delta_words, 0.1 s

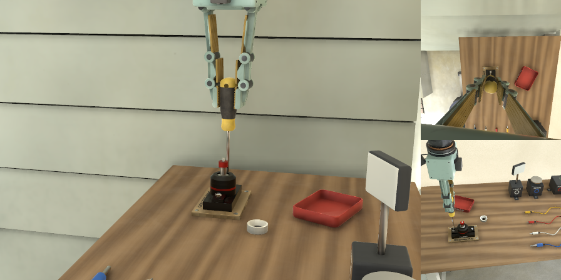R 36 176 1030, 0 100 0, 93 0 -37, 30. Camera 1234, 0 25 97, 100 0 0

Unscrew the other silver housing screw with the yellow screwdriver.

R up 4 away 1 tipaway 0 close 9
